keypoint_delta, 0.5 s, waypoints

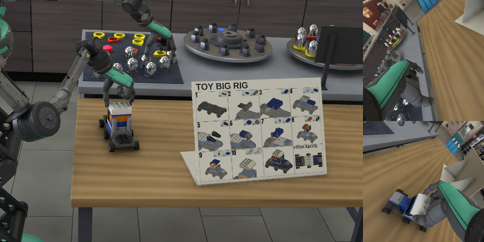R -128 848 1740, -2 100 -2, 95 2 30, 38, tips 16 10 124, 17 82 125, 6 45 63, -10 43 56, -22 42 51. L -9 772 1970, -1 100 0, -95 -1 -31, 49, tips 15 -3 124, 15 -90 125, 6 -44 74, -10 -40 66, -21 -39 59. Base. Camera 969, 4 46 89, 100 -8 0

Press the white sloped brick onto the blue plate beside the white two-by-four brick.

R501502501494499496502501500t500497500i500504500m500499501r500500500l500500500 L500500500506501501498500498t500500500i500499500m500500500r500500500l500500499 B500500500
